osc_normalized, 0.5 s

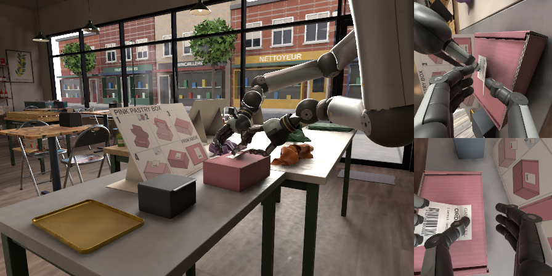R 558 41 901, 1 66 -76, 98 12 12, 48, tips 0 -34 145, 23 31 147, 0 32 147, -23 32 147. L 453 32 920, 82 10 -57, -56 -7 -82, 20, tips 0 12 144, 23 -24 147, 0 -26 144, -23 -24 146. Base. Camera -103 805 1115, 70 -70 -17, -71 -71 -1

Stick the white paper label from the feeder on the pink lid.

[0.000, 0.000, 0.000, 0.000, 0.000, 0.000, 0.20, 0.000, 0.000, 0.000, 0.000, 0.000, 0.000, 0.000, 0.000, 0.000, 0.000, 0.000, 0.000, -0.024, 0.001, 0.009, 0.000, 0.000, 0.000, 0.65, 0.000, 0.045, -0.002, 0.000, 0.000, 0.000, 0.000, 0.000, 0.000, 0.000, 0.000, 0.000, 0.000, 0.000, 0.000]
